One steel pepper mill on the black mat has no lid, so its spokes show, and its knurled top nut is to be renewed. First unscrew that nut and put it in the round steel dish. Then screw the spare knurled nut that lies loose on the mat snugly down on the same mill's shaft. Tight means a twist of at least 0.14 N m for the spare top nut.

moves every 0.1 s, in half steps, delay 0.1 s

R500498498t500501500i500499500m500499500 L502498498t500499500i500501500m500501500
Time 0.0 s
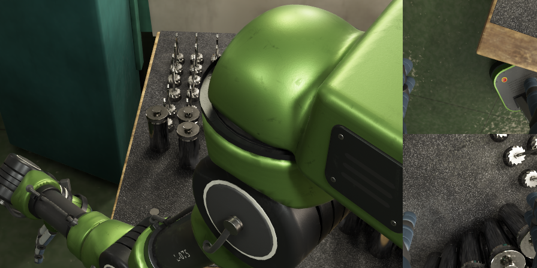C543 R555754533493599511558495582126t500425646i512574647m488574647e588684457 L429754442498600505599501511126t500575645i512426647m488426647e475680378

R480490493500510500500t500509500i500491500m500491500 L518494511508502498500t500491500i500509500m500509500
R450478486498524500500t500512500i500488500m500488500 L543486533520506499500t500488500i500512500m500512500
R423468481496538500500t500511500i500489500m500489500 L564480552532510497500t500489500i500511500m500511500
R409462477496546502500t500510499i500490499m500490499 L578476561538514495500t500489500i500511500m500511500
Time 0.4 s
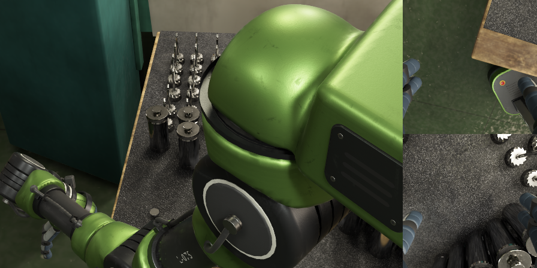C543 R551752532494599511563496577112t500435646i512564647m488564647e587685456 L433753445499599511600500510113t500566646i512436647m488436647e476681378

R403460475496548502500t500511500i500489500m500489500 L582476565542514495500t500489500i500511500m500511500
R401458475496550502500t500511500i500489500m500489500 L584476567542514495500t500489500i500511500m500511500
R401458477494550502500t500512500i500488500m500488500 L584476569544514495500t500489500i500511500m500511500
R401458477494550502500t500511500i500489500m500489500 L584476569542514495500t500500499i500500499m500500499
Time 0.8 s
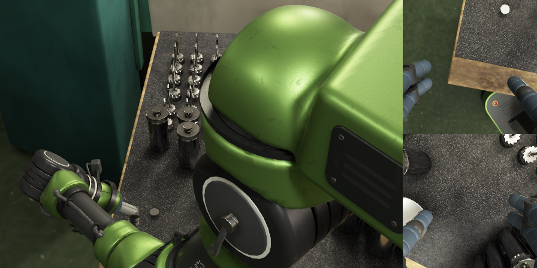C543 R535746529497599510582497557087t500447646i512552647m488552647e583686453 L446750456503594533600497502088t500553646i512448647m488448647e484685374

R401458477494550502500t500511500i500489500m500489500 L584476569542514493500t500492500i500506500m500506500
R401458477496550502500t500511500i500488500m500488500 L584476569542514493500t500497500i500504500m500504500
R401458477496548502500t500512500i500488500m500488500 L584476567542514493500t500495500
R403460477496548502500t500512500i500488500m500488500 L584476567544514495500t500494500i500505500m500505500
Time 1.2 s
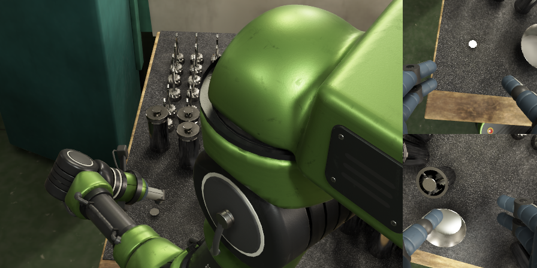C543 R519740525499600507595499532061t500460646i512538647m488538647e578686451 L460746468509584553600494493076t500547646i512454647m488454647e489688372

R401458477496548502500t500512500i500488500m500488500 L582476569544514495500t500483498i500513499m500513499
R401460477496550502500t500506500i500495500m500495500 L582478569542514495500t500495500i500504500m500504500
R421466479496540502500t500509498i500493499m500493499 L566482554534510495500t500504500i500498500m500498500
R450478486498526502500t500504500i500496500m500496500 L541488533
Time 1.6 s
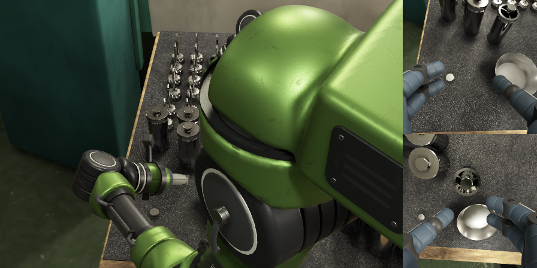C543 R503733522500600505600500506038t500472646i512527647m488527647e572685450 L473742480516569570598495483058t500537645i512462646m488462646e493689372

Rt500508498i500494499m500494499
Rt500516494i500487496m500487496
R500498496t500504499i500496499m500496499
Rt500509497i500492498m500492498
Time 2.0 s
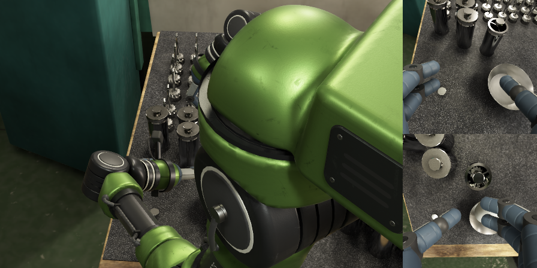C543 R499731521500600504600500498017t500484642i512518645m488518645e570684450 L476741483517564574598495482071t500545645i512457647m488457647e494689373

Rt500492504i500505502m500505502
hold
R502498498
R504498496 L502498496
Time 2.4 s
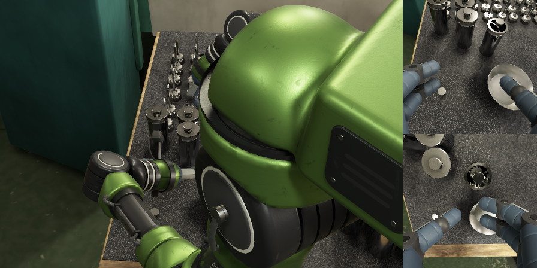C543 R499732521500600504600500498023t500480645i512520646m488520646e570684449 L476741483518564574598495482071t500545645i512456647m488456647e494689373

hold
hold
hold
hold
L500498498
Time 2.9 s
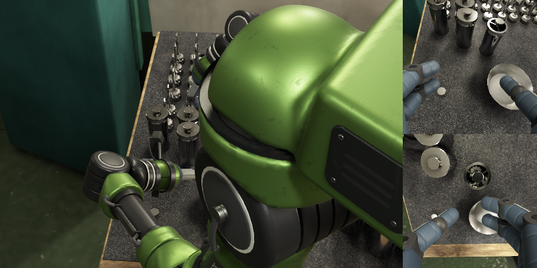C543 R499732520500600504600500498026t500478646i512521646m488521646e570684449 L477741483518564574598495482071t500545645i512456647m488456647e494689372

R500496498 L500496498
hold
Re496508504 Le498510502
Re496514506 Le498518502
Re496520506 Le500524500
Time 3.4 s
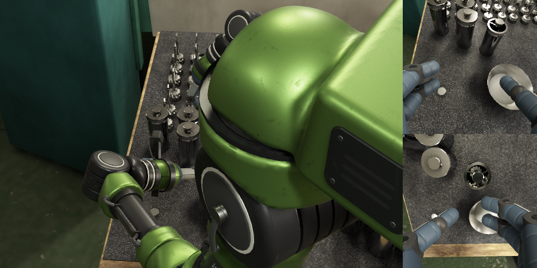C543 R499731520500600504600500498026t500478646i512521646m488521646e570685449 L477741483517564574598495482071t500545645i512456647m488456647e494690372

Re496524506 Le500528500
Re494526508 Le500532500
Re494530508 Le500536500
Re494534510 Le500540500
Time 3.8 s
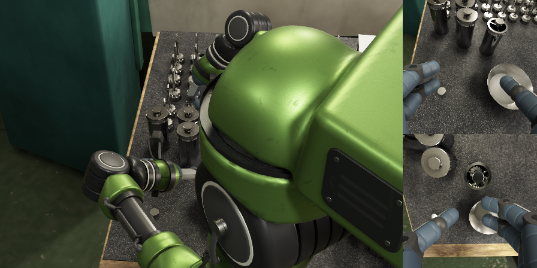C543 R499731520500600504600501498026t500478646i512521646m488521646e569690450 L477741483517564574598495482071t500545645i512456647m488456647e495695371

Re492536510 Le500544502
Re492540512 Le498546502
Re492542512 Le498550502
R500496498e490544514 Le498552504
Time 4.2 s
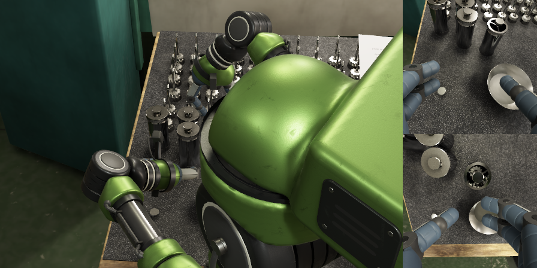C543 R499731520500600504600501498026t500478646i512521646m488521646e569696451 L477741483517564574598495482071t500545645i512456647m488456647e495703371

Re489544516 L502496498e498554504
Re487544516 Le496554506
Re487544516 Le496552508
Re487542516 Le494552508
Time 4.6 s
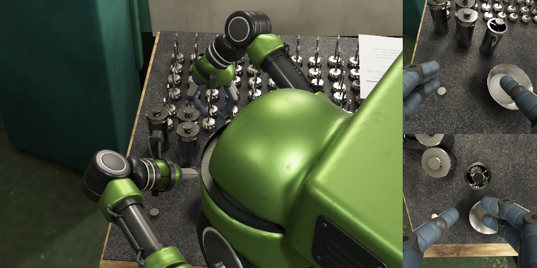C543 R499731520499600504600501498026t500478646i512521646m488521646e567702452 L477740483517565574598495482071t500545645i512456647m488456647e495709371

Re487542518 Le494550510
Re487540518 L500498498e494550510
Re487540518 Le494550512
Re485540518 Le492550512
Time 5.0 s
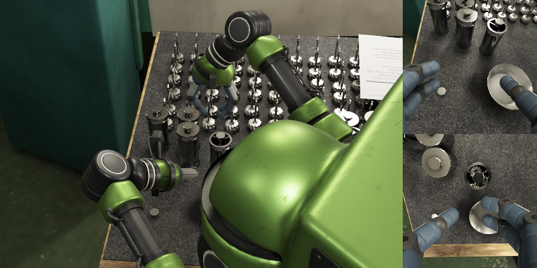C543 R499731520500600504600501498026t500478646i512521646m488521646e566709454 L477740483517564574598495482071t500545645i512456647m488456647e495718372

Re485540520 Le492550514
Re485540520 Le492550514
Re485538520 Le492550514
Re485536520 L502500498e489548516
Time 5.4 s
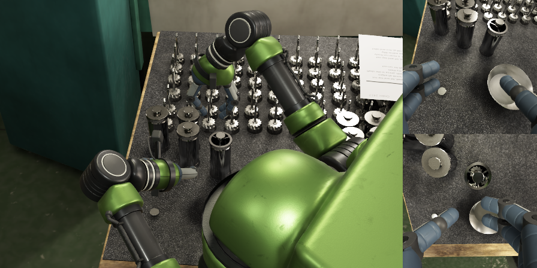C543 R499731520499600504600501498026t500478646i512521646m488521646e564716457 L477740483517564574598495482071t500545645i512456647m488456647e494726373

Re485536520 Le489546516
R502500498e485534520 Le489546518
Re483534521 Le489546518
Re485530520 Le489542518
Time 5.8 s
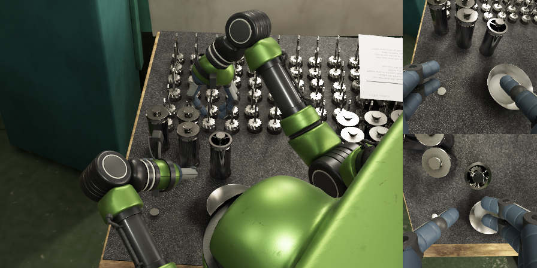C543 R499731520500600504600501498026t500478646i512521646m488521646e561724461 L477740483517564574598495482071t500545645i512456647m488456647e492736376

Re487526518 Le489534516
Re490520514 Le492528514
Re492516512 L500500498e492522512
Le494518510
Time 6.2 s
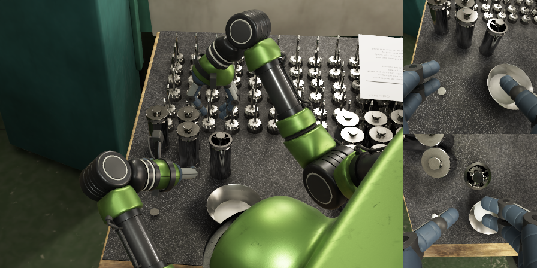C543 R499731520500600504600501498026t500478646i512521646m488521646e560727462 L477740483517564574598495482071t500545645i512456647m488456647e491740378

R500500498
hold
Re498504504 Le496506504
hold
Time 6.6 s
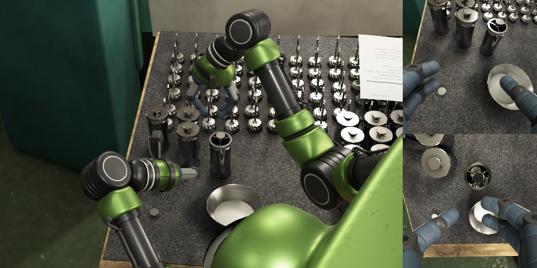C543 R499731521500600504600501498026t500478646i512521646m488521646e559729464 L477740483517564574598495482071t500545645i512456647m488456647e491743378

hold
hold
hold
R466498491498516500500 L527512521514506498500
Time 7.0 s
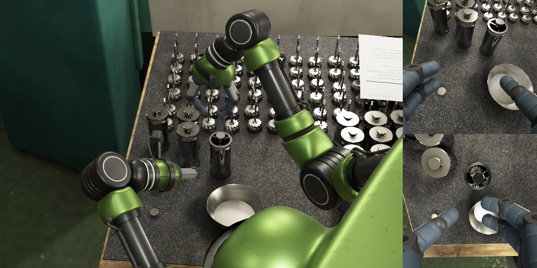C543 R499731521500600504600501498026t500478646i512521646m488521646e559729464 L477740483518564574598495482071t500545645i512456647m488456647e490744379

R433496484498532500500 L553524544526510497500
R403496477496544500500 L574534561536512497500
R395498474496548502500 L580538567540512495500
R401518477496548502500 L582538569542514495500
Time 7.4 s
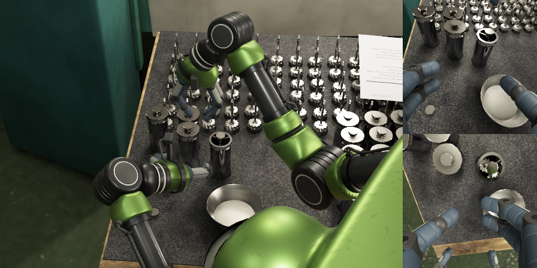C543 R486731518501600502597500478026t500478646i512521646m488521646e551726462 L486745492523551583597497475071t500545645i512456647m488456647e494745378

R417534479498546502500 L580536567540512495500
R444534486498532502500 L558526546530508497500
hold
R490506496
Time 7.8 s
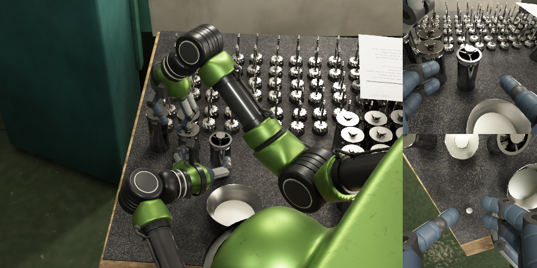C543 R476736515500600500591500459026t500478646i512521646m488521646e547725459 L496749501529536589595499469071t500545645i512456647m488456647e497745378

L504500500
hold
hold
R498500498 L505520520512500496500t500498500i500502500m500502500
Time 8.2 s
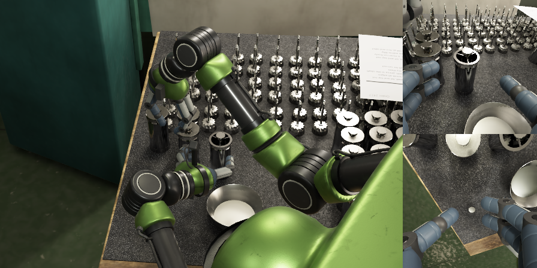C543 R475736515500600500591500458026t500478646i512521646m488521646e547725459 L497749501529534589595500469071t500545645i512456647m488456647e498745378

R496500498 L511542540524500493500t500493500i500505500m500505500
R494498498 L516560559534500489500t500497500i500502500m500502500
R494498498500502498500 L518564567538498489500t500499500
R492498498 L521560577536498489500t500502500i500499500m500499500
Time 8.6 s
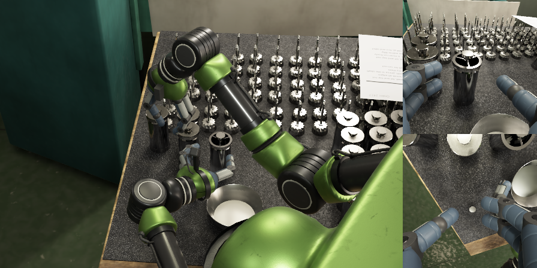C543 R474736515500600500591500458026t500478646i512521646m488521646e546725459 L499757510531518593595500469065t500541645i512459647m488459647e497744382

R492498498 L523554583532498489500t500502500
R492498500 L525538579522498493500
R494498500 L522524567514498496500
L517512543
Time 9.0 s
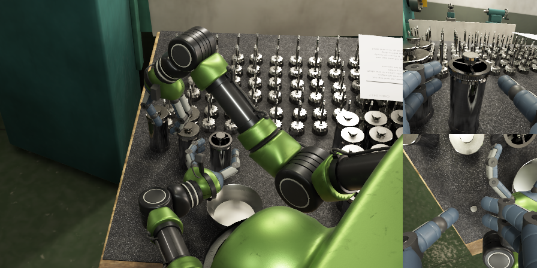C543 R473736515501600500590499457026t500478646i512521646m488521646e545724459 L502763521530503595595500470067t500543645i512459647m488459647e495737393

hold
R500498496 L504500504
hold
hold
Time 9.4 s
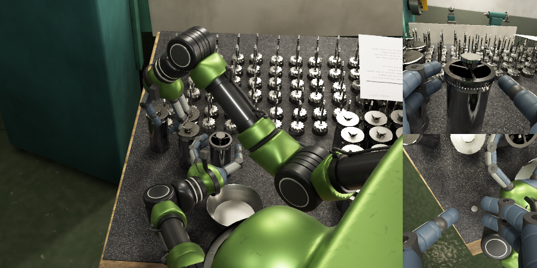C543 R472736515501600500590499457026t500478646i512521646m488521646e545723459 L504764526530501595595500470067t500543645i512459647m488459647e494732401

hold
L500496496t500495500i500505500m500505500
hold
L498498494t500495500i500505500m500505500
L500500496t500495500i500505500m500505500
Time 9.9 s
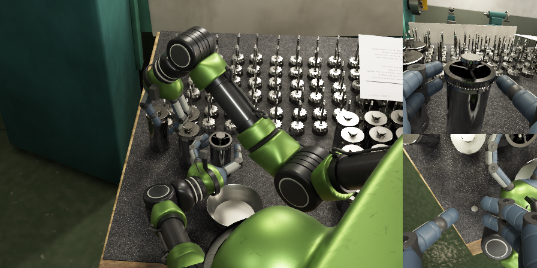C543 R472736515501600500590499457026t500478646i512521646m488521646e545723459 L503764526530502595595500470060t500539646i512462647m488462647e494732400

Lt500495500i500505500m500505500
Lt500495500i500505500m500505500
Lt500495500i500500499m500505500
Lt500495500i500499500m500505500
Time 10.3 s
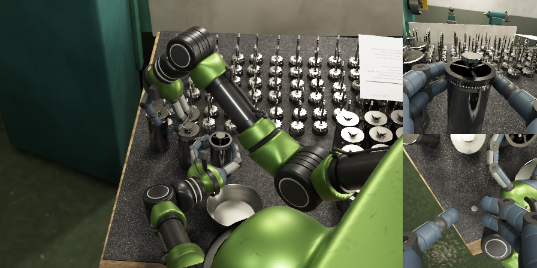C543 R472736515501600500590499457026t500478646i512521646m488521646e545723459 L503764525530502595595500470050t500534646i512466647m488467647e494732400

Lt500499500i500501500m500501500
Lt500490498i500510499m500508499
Lt500480494i500518497m500517496
Lt500472489i500523494m500524493
L500498496t500473490
L500498496t500473490i500524494m500524493
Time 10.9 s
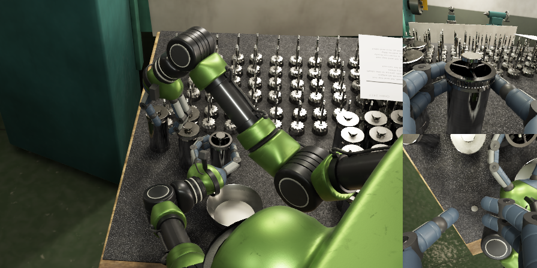C543 R472736515501600500590499457026t500478646i512521646m488521646e545723459 L503764526530502595595500470045t500530645i512467647m488469647e494732400

hold
hold
L487490484500498500500
L473482467500496500500
L450482450500494500500
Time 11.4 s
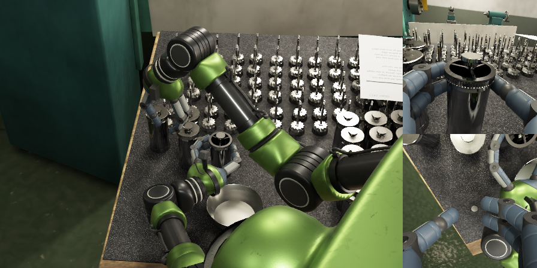C543 R472736515501600500590499457026t500478646i512521646m488521646e545723459 L503764525530502595596500470045t500530645i512467646m488469647e494734398

L430484442500492500500
L414486445502490500500
L405488455502490500500
L399490471502490500500
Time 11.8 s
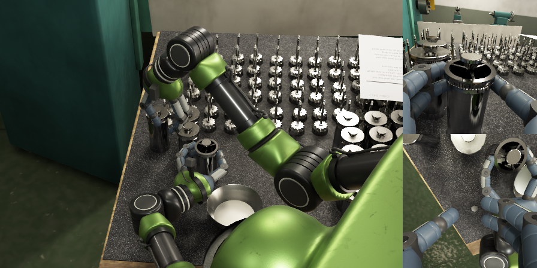C543 R472736515501600500590499457026t500478646i512521646m488521646e545723459 L493763517526503597597500474045t500530645i512467647m488469647e493739390

L399494483502490500500
L416496491500492500500
L440500494500494500500
L466502497
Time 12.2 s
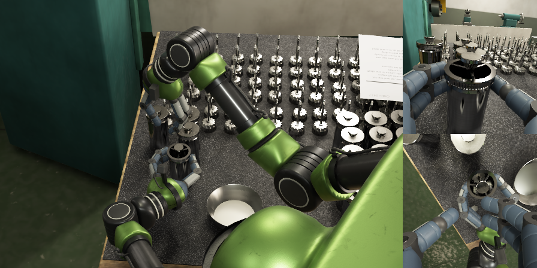C543 R472736515501600500590499457026t500478646i512521646m488521646e545723459 L477763514521502598598500479045t500530645i512467647m488469647e488738389

L484504497
L496506498
L502508498
L502506498
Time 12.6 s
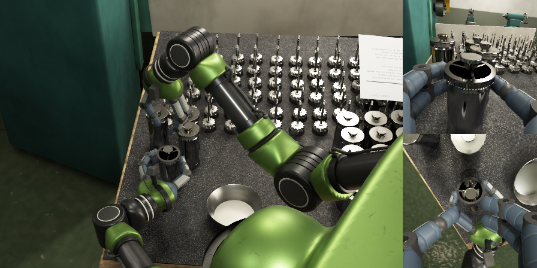C543 R472736515501600500590499457026t500478646i512521646m488521646e545724459 L473764514520502598598500480045t500530645i512467647m488469647e485736390

hold
hold
hold
R500534498
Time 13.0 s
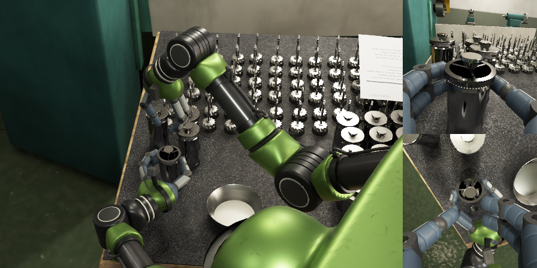C543 R472736515501600500590500457026t500478646i512521646m488521646e545723459 L473764514520502598598500480045t500530645i512467647m488469647e485736391

R500568498
R502590498
R502588500500500502500
R502572498
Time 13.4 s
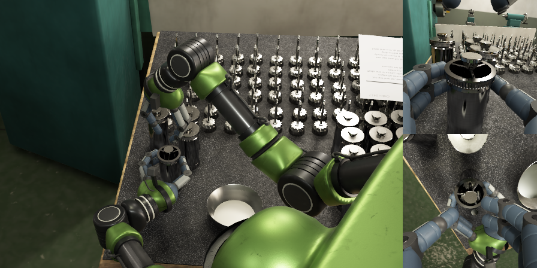C543 R472746515501600500590499457026t500478646i512521646m488521646e548727456 L473764514519502598598500481045t500530645i512467647m488469647e485735391

R502554498
R500530498
R500514498
hold
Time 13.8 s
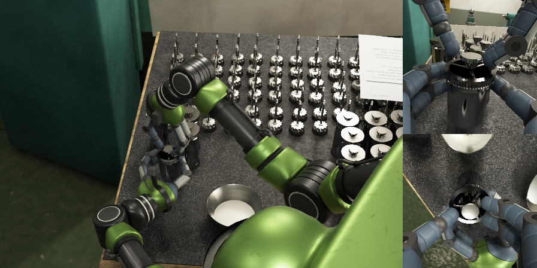C543 R472755515500600500590500457026t500478646i512521646m488521646e550729455 L473764514519502598598500481045t500530645i512467647m488469647e485735391

hold
hold
hold
R500498500502496500500t500505500i500496501m500496501
R498500500502494500500
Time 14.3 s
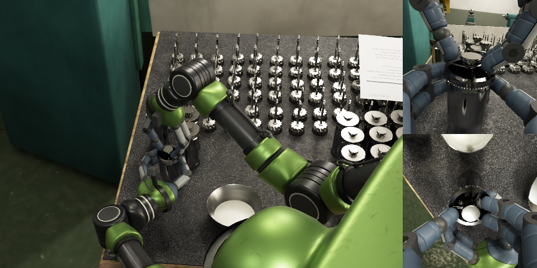C543 R472755515500600500591500458025t500479646i512521646m488521646e550730455 L473764514519502598598500481045t500530645i512467647m488469647e485735391

Rt500506500i500495500m500495500
R498500500500496500500t500506500i500494500m500494500
Rt500506500i500494500m500494500
R500498498t500502499i500498499m500498499
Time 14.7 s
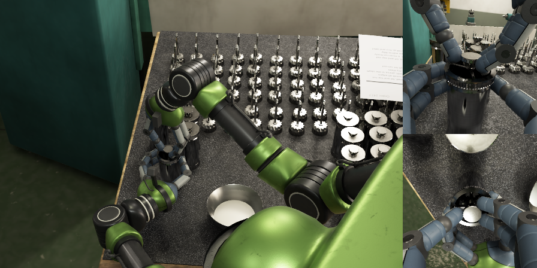C543 R472755516500600500592500460016t500484646i512517647m488517647e550730455 L473764514519502598598500481045t500530645i512467647m488469647e485735391

Rt500510495i500491496m500491496
Rt500520489i500484492m500483492
Rt500526485i500479490m500478490
R500496498500498500500
R502496498500484500500t500524487
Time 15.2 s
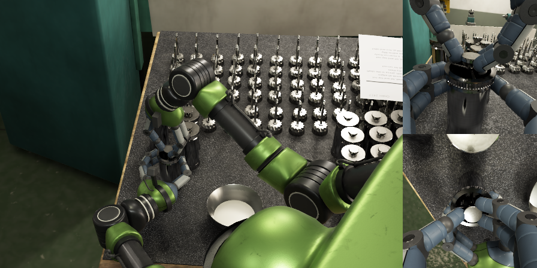C543 R472756516500600500592500460012t500487644i512515646m488515646e550729455 L473764514519502598598500481045t500530645i512467647m488469647e485735391

R502496498500468500500t500523488
R502496498500458500500
R500496498500452500500
R500496496500450500500
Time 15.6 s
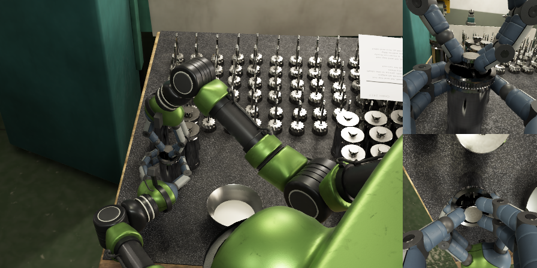C543 R472756516500600500596500473011t500487644i512515646m488515646e550729456 L473764514519501598598500481045t500530645i512467646m488469647e485736391

R500496496500450502500
R500496496500464502500
hold
hold
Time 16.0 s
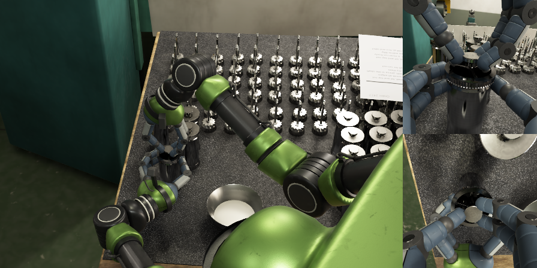C543 R472756515500600500600500500011t500487644i512515646m488515646e549727459 L473764514519501598598500481045t500530645i512467646m488469647e485736391

hold
hold
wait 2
R502494498
R502492498 Lt500474491i500524493
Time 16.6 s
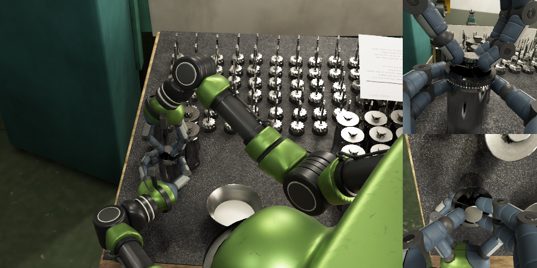C543 R472756515500600500600500501011t500487644i512515646m488515646e549727459 L472764514519501598598500481045t500530645i512467646m488469647e485736391

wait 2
R500492498502480500500
R500492498502458500500
R500492498500434500500
R500492498500420500500
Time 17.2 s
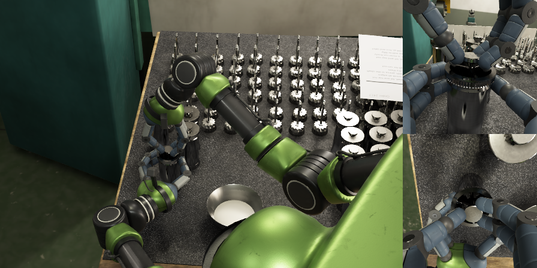C543 R472756515500600500599500514011t500487644i512515646m488515646e549725461 L472764514519502598598500481045t500530645i512467646m488469647e485736391

R500492498500412500500
R500492496500408502500
R500492496500406502500
R500494496500410502500
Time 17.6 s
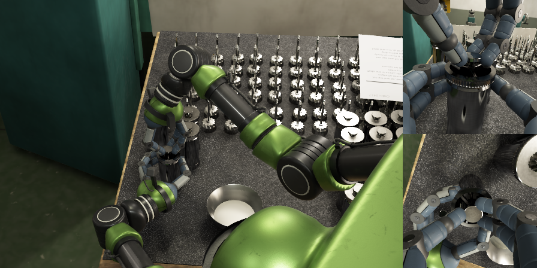C543 R472756515500600501581499559011t500487644i512515646m488515646e545718466 L472764514519502598598500481045t500530645i512467646m488469647e485736391

R500494496500436500500
R500494496498464500500
hold
hold
